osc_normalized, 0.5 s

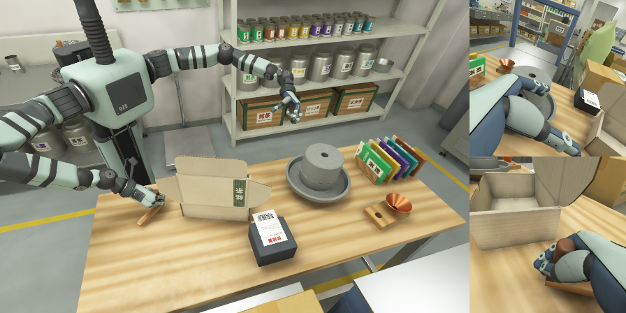R 406 -148 42, 2 66 -75, 99 -14 -9, 0, tips 13 43 102, 20 40 104, 4 41 103, -9 36 47. L 638 321 235, -5 -92 -39, -100 3 4, 81, tips 13 11 103, 20 -85 105, 5 -89 105, -8 -34 55. Base. Camera 931 -432 747, -42 60 -68, 82 58 0

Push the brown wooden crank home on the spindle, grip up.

[-0.001, 0.002, -0.051, -0.013, 0.000, 0.027, 1.00, 0.000, 0.000, 0.000, 0.000, 0.000, 0.000, 0.000, 0.000, 0.000, 0.000, 0.000, 0.000, 0.000, 0.000, 0.000, 0.000, 0.000, 0.000, -1.00, 0.000, 0.000, 0.000, 0.000, 0.000, 0.000, 0.000, 0.000, 0.000, 0.000, 0.000, 0.000, 0.000, 0.000, 0.000]
